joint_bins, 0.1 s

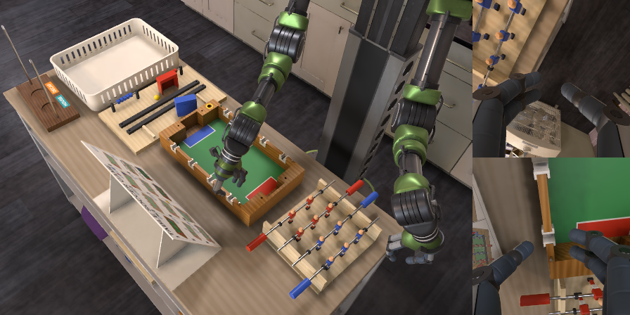R joints -23 35 51 -17 -53 -150, 679 16 984, -6 0 -100, -100 0 6, 42, tips 0 -30 145, 12 29 146, -12 29 146. L joints 28 28 78 -36 -103 -104, 537 524 1071, -1 -10 -99, -41 91 -9, 23, tips 0 21 145, 12 -20 147, -12 -20 147. Torso joints 814. Base. Camera 1171 553 2056, -43 -45 -78, -73 68 1

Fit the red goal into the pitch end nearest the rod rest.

134 118 145 126 122 131 86 128 128 128 128 128 128 128 128 128 128 128 128 128 128 128 48 128 128 128 128 128 128 128 128 128 128 128 128 128
